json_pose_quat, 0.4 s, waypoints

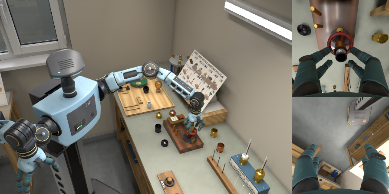R 271 -389 424, 0 0 -100, 0 100 0, 112, tips 19 -66 131, 19 66 131, -19 66 131, -19 -66 131. L 572 417 144, 2 2 -100, 65 76 3, 44, tips 19 30 131, 19 -30 131, -19 -29 131, -19 29 131. Base. Camera 867 -657 1175, -41 69 -59, 86 51 0
{"right": {"position": [0.271, -0.389, 0.424], "rotation": [0.001, 0.000, -1.000, -0.001], "gripper": 0.112, "thumb": [0.019, -0.066, 0.131], "index": [0.019, 0.066, 0.131], "middle": [-0.019, 0.066, 0.131], "ring": [-0.019, -0.066, 0.131]}, "left": {"position": [0.572, 0.417, 0.144], "rotation": [0.004, 0.350, 0.937, 0.013], "gripper": 0.044, "thumb": [0.019, 0.030, 0.131], "index": [0.019, -0.030, 0.131], "middle": [-0.019, -0.029, 0.131], "ring": [-0.019, 0.029, 0.131]}, "base": [0.000, 0.000, 0.000]}

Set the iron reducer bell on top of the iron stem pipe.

{"left": {"position": [0.564, 0.407, 0.199], "rotation": [0.000, 0.350, 0.937, 0.009]}}
